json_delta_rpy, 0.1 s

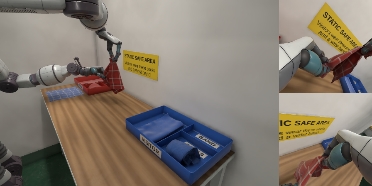R 722 -77 332, 0 0 -100, 59 -81 0, 0, tips 21 47 154, 29 64 155, 4 58 153. L 692 25 196, 19 -95 -26, -98 -20 -1, 0, tips 21 -46 154, 32 -62 155, 7 -60 153. Base. Camera 262 -967 477, 56 75 -36, 80 -59 1

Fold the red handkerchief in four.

{"right": {"position": {"x": -2.7, "y": -0.7, "z": -1.9}, "rotation": {"roll": 0.0, "pitch": 0.1, "yaw": 2.8}}, "left": {"position": {"x": -1.9, "y": 2.6, "z": 1.2}, "rotation": {"roll": 1.2, "pitch": 0.1, "yaw": -0.8}}}
